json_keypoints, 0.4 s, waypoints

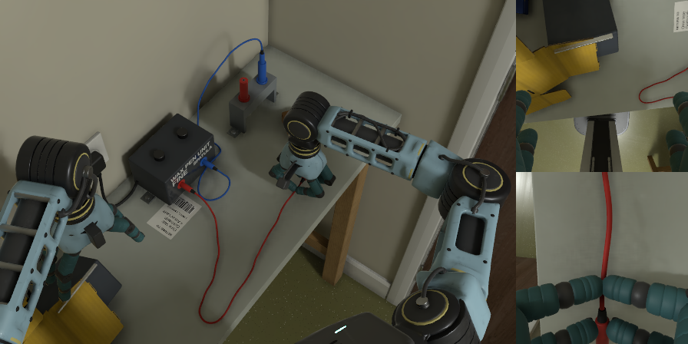R 468 -430 24, 0 0 -100, 97 25 0, 0, tips 19 -6 109, 19 7 109, -19 11 108, -19 -11 108. L 498 -1 269, 0 0 -100, 0 -100 0, 112, tips 19 66 131, 19 -66 131, -19 -66 131, -19 66 131. Base. Camera 26 138 1093, 41 -41 -82, -71 -70 0
{"right": {"points": [467.9, -429.8, 144.4, 458.5, -432.5, 24.4, 477.9, -427.5, 24.4], "thumb": [18.6, -6.0, 108.7], "index": [18.6, 7.3, 108.7], "middle": [-18.6, 10.8, 108.5], "ring": [-18.6, -10.6, 108.3]}, "left": {"points": [498.6, -1.0, 388.6, 498.4, -66.7, 268.5, 498.3, 65.0, 268.7], "thumb": [18.6, 66.1, 131.0], "index": [18.6, -66.1, 131.0], "middle": [-18.6, -66.1, 131.0], "ring": [-18.6, 66.1, 131.0]}, "base": [0.0, 0.0, 0.000]}

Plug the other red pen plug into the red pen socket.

{"right": {"points": [482.7, -463.3, 202.1, 476.3, -437.6, 84.6, 496.1, -440.6, 84.6], "thumb": [18.6, -2.9, 106.6], "index": [18.6, 2.3, 105.8], "middle": [-18.6, 7.1, 106.4], "ring": [-18.6, -7.0, 106.3]}, "left": {"points": [498.5, -0.7, 388.7, 498.2, -66.4, 268.6, 498.1, 65.3, 268.8]}, "base": [0.2, 0.0, 0.000]}
